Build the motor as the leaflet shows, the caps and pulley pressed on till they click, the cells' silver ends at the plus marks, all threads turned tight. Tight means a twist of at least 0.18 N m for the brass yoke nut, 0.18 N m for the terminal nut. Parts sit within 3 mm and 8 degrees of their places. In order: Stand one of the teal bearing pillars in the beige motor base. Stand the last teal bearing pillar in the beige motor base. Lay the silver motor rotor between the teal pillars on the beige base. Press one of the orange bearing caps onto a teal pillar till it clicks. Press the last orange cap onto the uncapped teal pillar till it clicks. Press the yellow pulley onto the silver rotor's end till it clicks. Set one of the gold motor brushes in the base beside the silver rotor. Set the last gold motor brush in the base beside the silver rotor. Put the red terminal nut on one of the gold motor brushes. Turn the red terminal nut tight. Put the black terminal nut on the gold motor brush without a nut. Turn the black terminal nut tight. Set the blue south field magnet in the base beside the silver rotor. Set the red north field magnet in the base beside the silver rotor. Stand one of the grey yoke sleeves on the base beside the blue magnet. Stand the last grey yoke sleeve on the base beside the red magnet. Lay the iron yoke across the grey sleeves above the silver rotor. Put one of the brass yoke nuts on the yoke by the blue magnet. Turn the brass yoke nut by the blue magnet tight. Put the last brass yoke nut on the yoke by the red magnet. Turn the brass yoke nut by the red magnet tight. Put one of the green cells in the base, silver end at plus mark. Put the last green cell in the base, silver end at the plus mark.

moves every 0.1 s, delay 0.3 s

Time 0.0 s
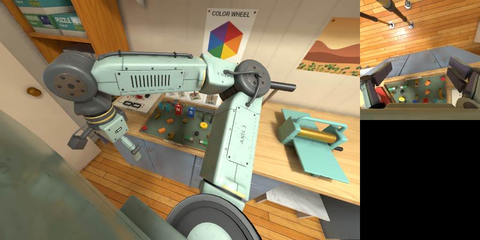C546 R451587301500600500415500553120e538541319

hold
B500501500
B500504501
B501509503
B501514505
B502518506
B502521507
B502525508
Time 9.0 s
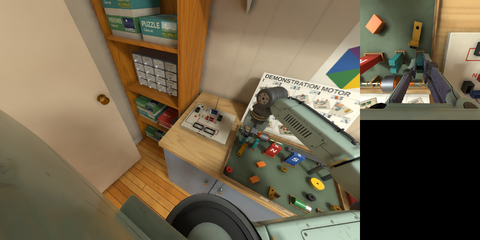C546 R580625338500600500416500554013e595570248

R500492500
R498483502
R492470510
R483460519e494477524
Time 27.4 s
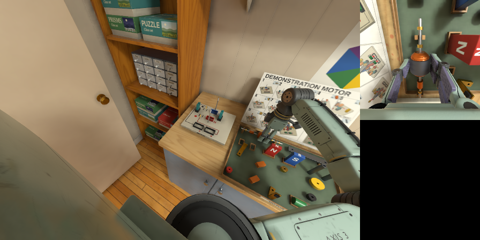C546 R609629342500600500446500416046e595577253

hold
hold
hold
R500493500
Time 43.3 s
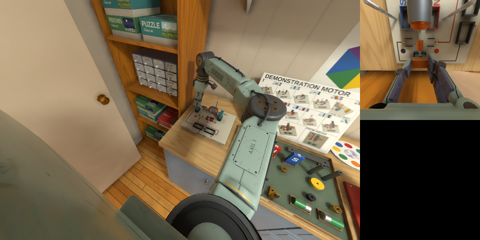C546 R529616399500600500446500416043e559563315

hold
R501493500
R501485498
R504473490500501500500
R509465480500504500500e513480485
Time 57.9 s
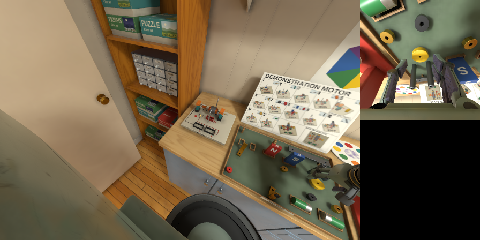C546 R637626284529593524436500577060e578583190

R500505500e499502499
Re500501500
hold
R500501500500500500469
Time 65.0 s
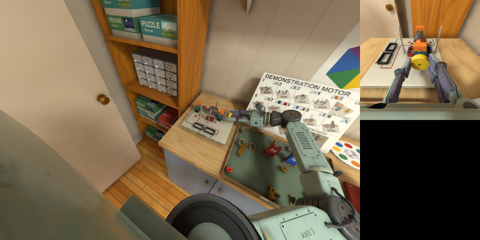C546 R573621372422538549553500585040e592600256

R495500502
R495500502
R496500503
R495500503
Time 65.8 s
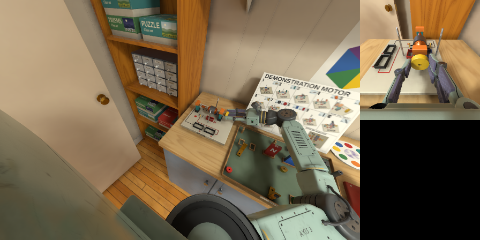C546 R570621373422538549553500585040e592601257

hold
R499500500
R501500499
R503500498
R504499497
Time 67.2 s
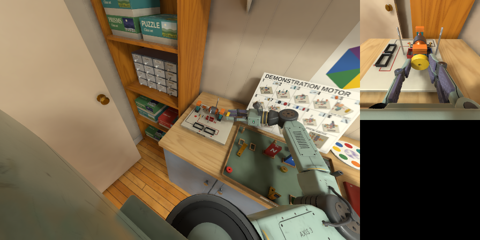C546 R572621372422538549553500585040e592601256

hold
hold
hold
hold
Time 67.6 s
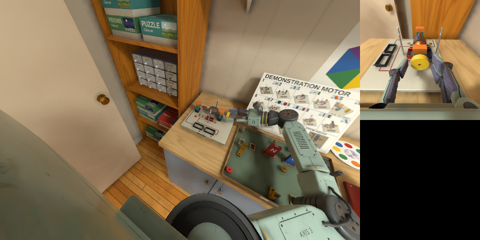C546 R572621373422537550553499585056e592601256

R500493500499500499500
R501485499497500496500e505480500
R501477498494500489500
R502474493492499483500
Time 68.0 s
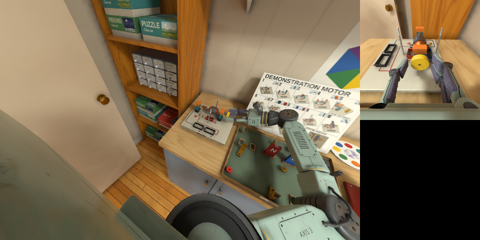C546 R572620373422538549553500585056e592600256

R504482481494495477500
R507493466497490472494
R510500452499485469500e503460470
R512501444500481469489e500460463
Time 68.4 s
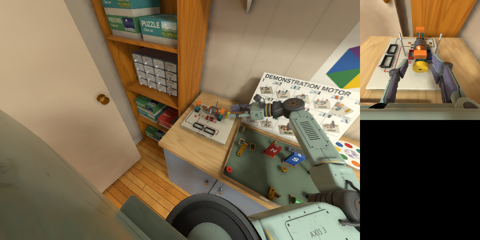C546 R572611370430556544552497586056e595583254

R513501441499478470500
R513502441497477471491
R513500441495475472500
R513500440493474474493e490471468
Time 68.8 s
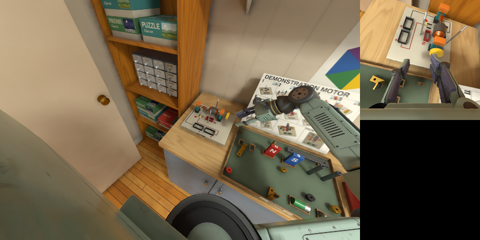C546 R576611349454584529525480595044e595567239

R513501439492473476500e487471467
R512501440491473480500
R512502440494472487500
R512504442497473495500
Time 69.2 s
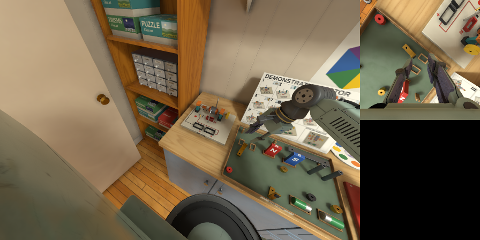C546 R582611319489599509476489596033e590554224

R512508441498473498500e482516448
R510509445499475500500e479517451
R508508456499480500500e480514459
R506507469499485500500
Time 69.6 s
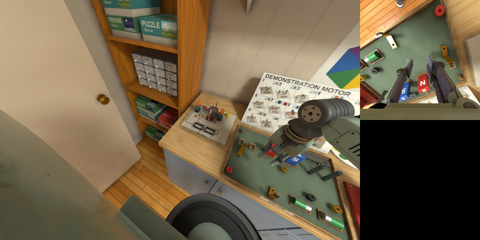C546 R586613297500600501443499582033e583557203

R503505484499492501500
R501503495
R500501499500500500500
hold
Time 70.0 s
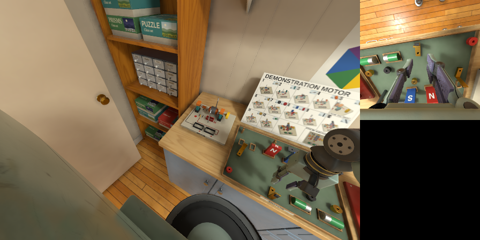C546 R589616279500600501423500564033e576562190

hold
hold
hold
hold
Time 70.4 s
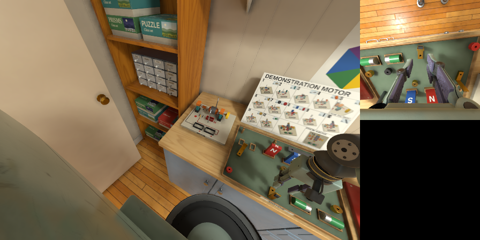C546 R589616279500600501423500563033e576562189

hold
R500502501
R500505501
R500510501
R501515501
R501520501
R500523500
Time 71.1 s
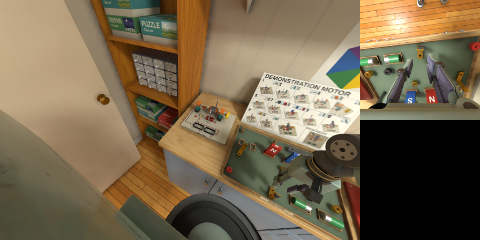C546 R589619279500600501423500563033e576563190

R500524500e501508500
R500521500
R500515500
R500510500
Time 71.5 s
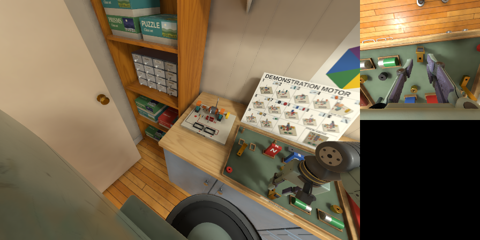C546 R590627279500600500423500563033e577568190

R500505500
hold
hold
R500500500500500500475
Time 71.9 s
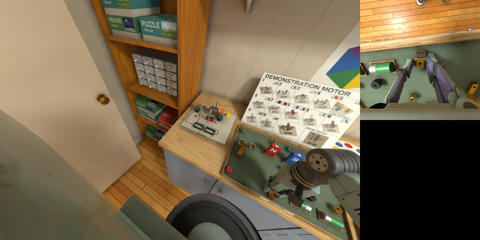C546 R590633279500600501423500563033e577570190

hold
hold
hold
hold
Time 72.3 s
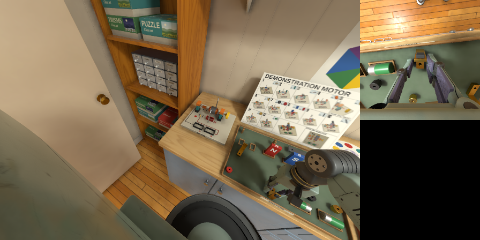C546 R590633279500600501423500563023e577570190

hold
hold
hold
hold
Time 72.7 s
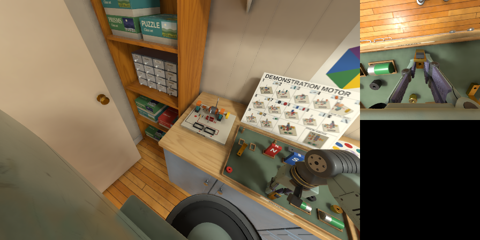C546 R590633279500600501423500563017e577570190

hold
R499492502
R497483507
R492470521
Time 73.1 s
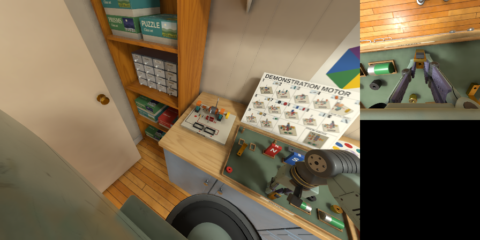C546 R590633279500600501423500563017e577570190

R486460536500499500500e517474535
R481456548499498500500
R478457557500498500500
R477471559
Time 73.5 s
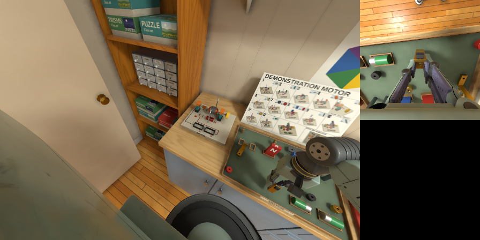C546 R586621288500600501422500563017e582563198

R476484559501498501500e513484563
R476493559e508486563
R477498560501498500500
R477501559
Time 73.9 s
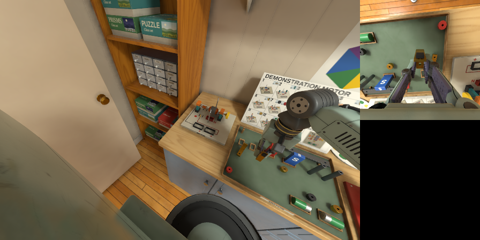C546 R577608314500600500421500561017e590553224

R477501560501498500500
R477501560e491498563
R478501558501498499500e486498560
R477501560501498499500e482501560
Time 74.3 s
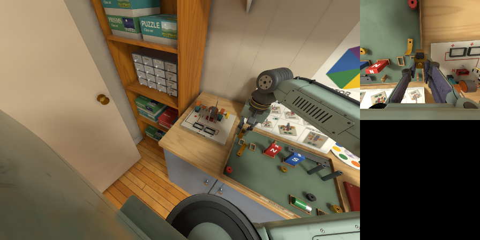C546 R567607340499600500419500559017e591552253

R478501559501498500500e478504558
R478501559e474505556
R478501560501498500500e469506555
R478501559501498499500e464508553
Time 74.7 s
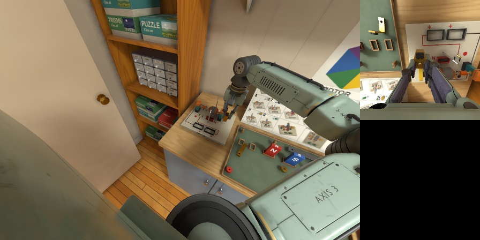C546 R557607366499600500417500556017e584552280

R478503558501498499500e458509553
R482510549e462512542
R487518539e468514532
R494528524e483517518
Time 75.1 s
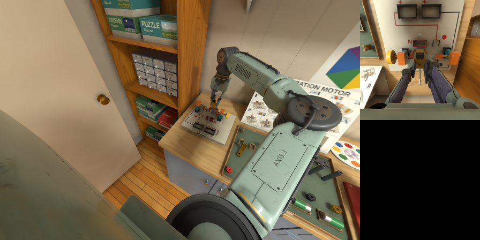C546 R547607392499600499416500554017e568555305

R499534511501499499500e496516507
R502528502
R502517500
R502507499
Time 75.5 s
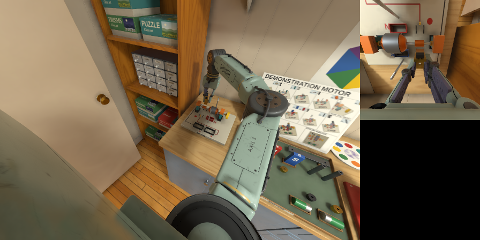C546 R543619404500600500415500553017e558561315

hold
R500500500
hold
hold
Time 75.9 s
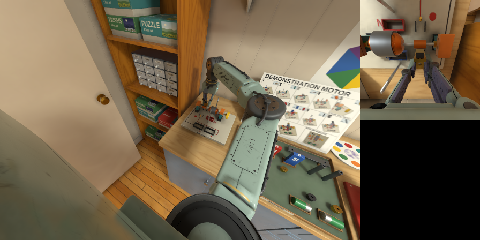C546 R543622403500600500415500553017e560563314

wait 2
R500500500
R500501500
R499503500
R499504500
R500505500
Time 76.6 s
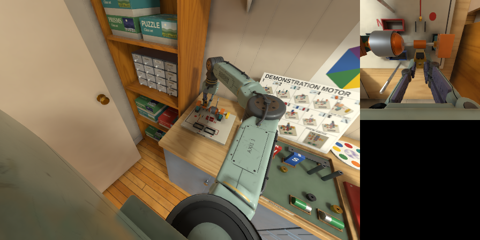C546 R543623404500600500415500553017e559564314

R500505500
R500505500
R500505500
R500506500
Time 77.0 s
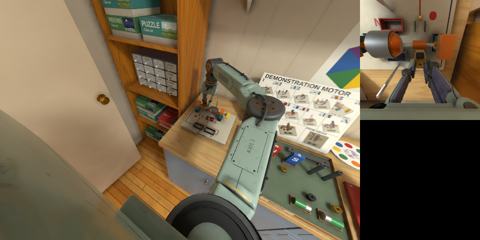C546 R543625404500600500415500553017e560565314

R500505500
R500505500
R500505500
R501505500
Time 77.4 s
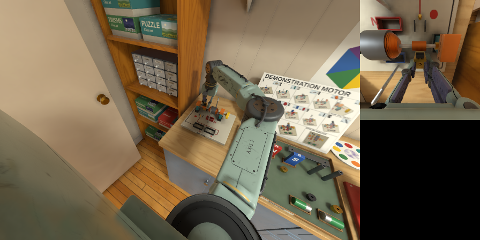C546 R543627404500600500415500553017e560566315

R501505500
R500504500
hold
hold
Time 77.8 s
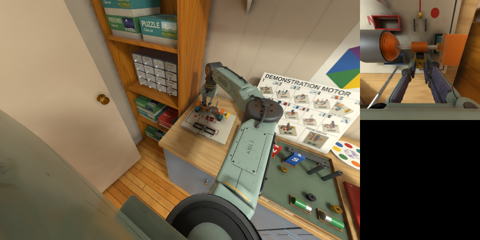C546 R543629404500600500415500553017e560567315

R500501500500500500510
R500501500500500500507
hold
hold
hold
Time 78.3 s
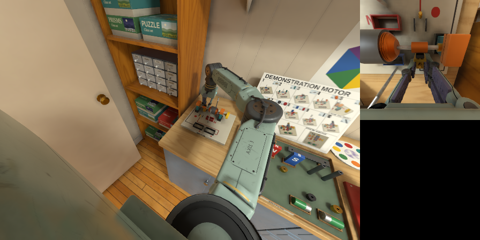C546 R543630404500600500415500553021e560568315

hold
R500494500
R500485500
R500472500e497484499
R500463498e497480498
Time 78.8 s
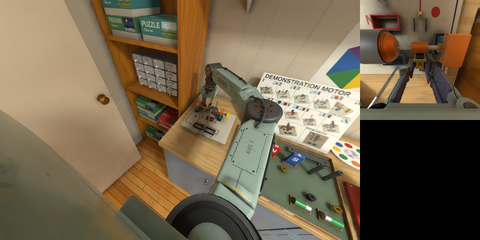C546 R543630404500600500415500553024e560567315

R502458492e502478493
R507459483500501500500e511479486
R513462469500503500500e523477474
R517469456499504501503e532478461
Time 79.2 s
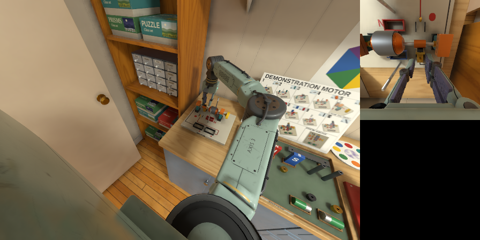C546 R543617403500600501415500553024e560560313

R520482447499504501500e537483453
R522493443499504500504e538490448
R522499442499504500500e534494447
R522501442499504501500e529494445
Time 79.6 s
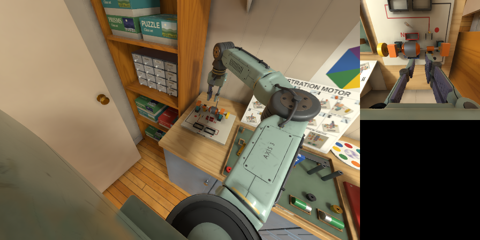C546 R550601385500600501418499557027e572550297

R521501443499504501500
R521500443499504501500
R521501443499504501500
R521504444499504500500e512500443
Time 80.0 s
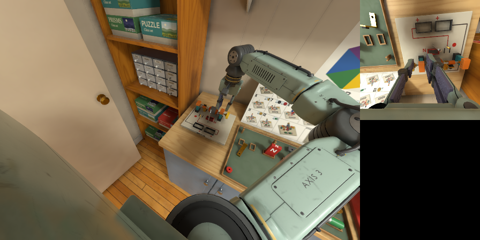C546 R557601363500600501421499561029e585548273

R522512444499505500500e509503442
R520521448499504501500e507510445
R515530459499503501500e505516457
R511533470e503516470
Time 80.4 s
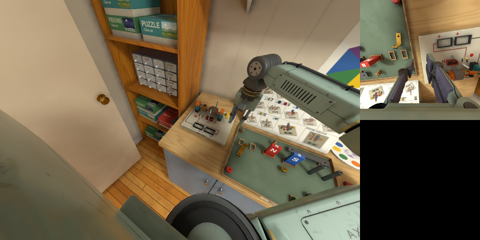C546 R567603335501600501426500567029e591549247

R506525485499501500500
R502513495
R500506499
hold
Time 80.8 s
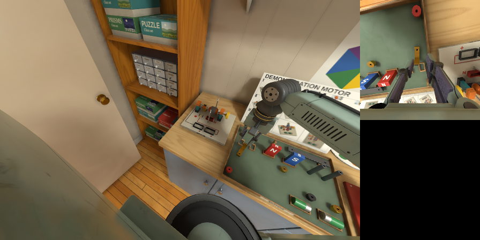C546 R572615322500600501428499569029e592555233

hold
hold
hold
hold
